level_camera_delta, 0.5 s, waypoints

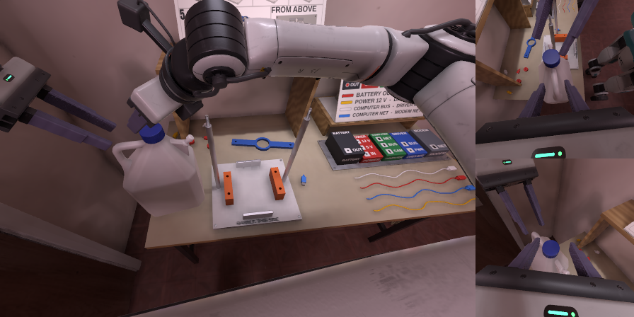R -189 247 314, -64 66 39, 52 0 85, 75. L -294 280 291, 56 82 14, 26 -1 -97, 50. Base. Head -11 52. Camera 613, 0 78 62, 100 0 0

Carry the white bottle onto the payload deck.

R503504474502547502500 L500500500 B500500500
